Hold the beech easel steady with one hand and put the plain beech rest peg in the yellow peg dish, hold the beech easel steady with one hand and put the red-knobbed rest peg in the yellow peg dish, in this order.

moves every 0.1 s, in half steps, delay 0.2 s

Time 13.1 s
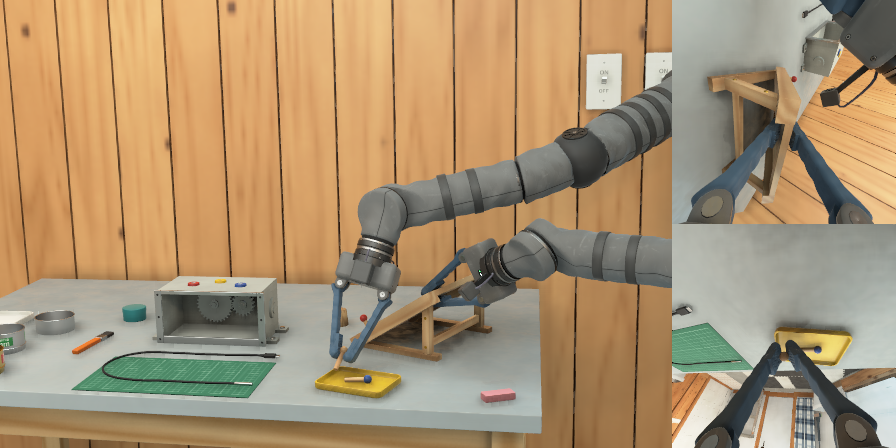C511 R497633626468589467592520465006e598555654 L535615663436545563462411525002e651581585

hold
hold
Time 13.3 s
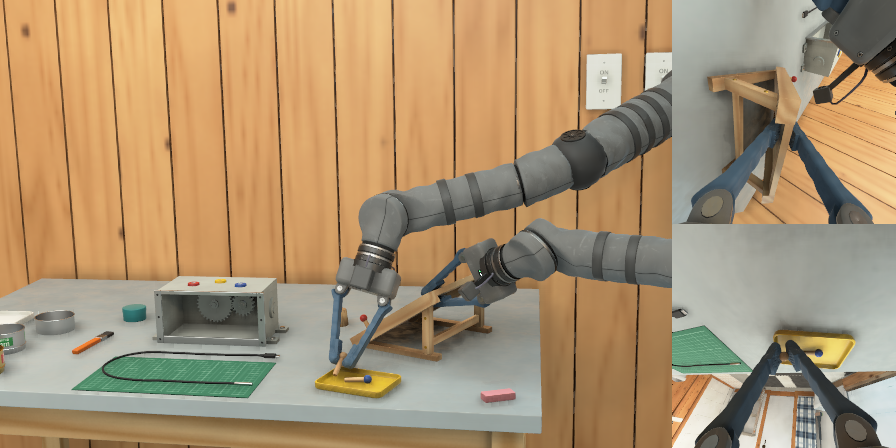C511 R497634626468589467592521465006e598555654 L535615663436545563462411525002e651581585

hold
hold
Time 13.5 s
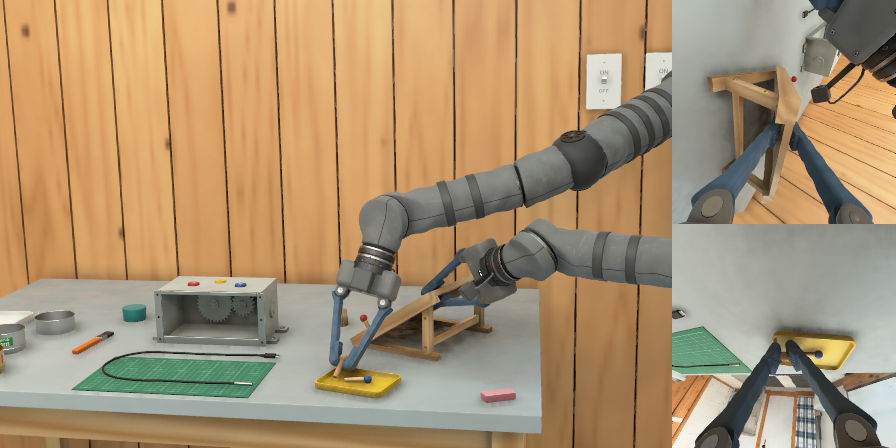C511 R497635626468589467592521465006e598555654 L535615663436545563462411525002e651581585

R498502500500498500513
hold
hold
